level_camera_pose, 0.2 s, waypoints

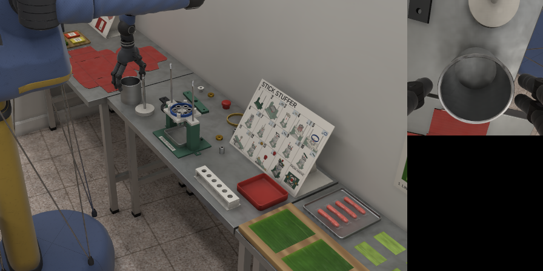R -326 1232 2289, 0 100 0, -72 0 -69, 114, tips 0 -69 176, 15 67 178, -15 67 178. Base. Camera 1330, 1 56 83, 100 -1 0
R419808822500600500428500431114t500500500i500500500m500500500 B500500500

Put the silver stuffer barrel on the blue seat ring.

R419809822500600500428500431115
